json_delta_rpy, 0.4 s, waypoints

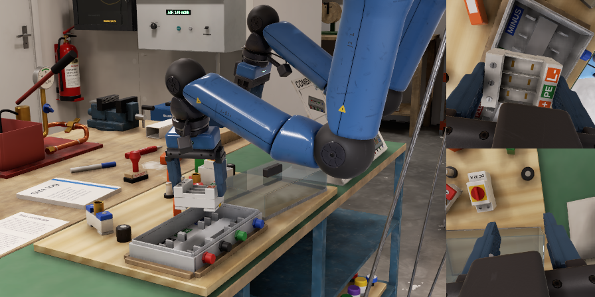R 533 -204 206, 24 -7 -97, 0 -100 7, 56. L 442 162 121, 2 -20 -98, -97 -24 3, 81. Base. Camera -200 1155 498, 49 -83 -25, -86 -51 -1

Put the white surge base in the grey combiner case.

{"right": {"position": {"x": 42.1, "y": 61.3, "z": -61.4}, "rotation": {"roll": 4.2, "pitch": 10.4, "yaw": -0.7}}, "left": {"position": {"x": -20.4, "y": 10.9, "z": -29.6}, "rotation": {"roll": -1.4, "pitch": -2.0, "yaw": -12.6}, "grip": 0.76}, "base": {"forward": 0.1, "left": -0.2, "turn_left": 0.0}}
